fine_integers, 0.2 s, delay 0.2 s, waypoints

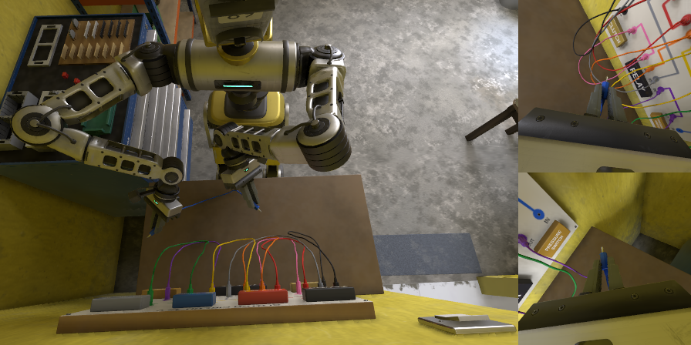R 435 -252 165, 62 -36 -70, -63 -76 -16, 12. L 364 43 221, 69 33 -64, 68 -61 42, 12. Base. Camera 552 64 952, -36 -1 -93, -2 100 0
43461,-25155,16532,25928,-10387,11601,1219,36392,4256,22083,24373,13675,13071,1218,0,0,0

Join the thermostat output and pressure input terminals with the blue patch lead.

47646,-26046,18479,27981,-8229,12554,6,40663,-4243,26148,23583,10742,12403,0,70,-1,7
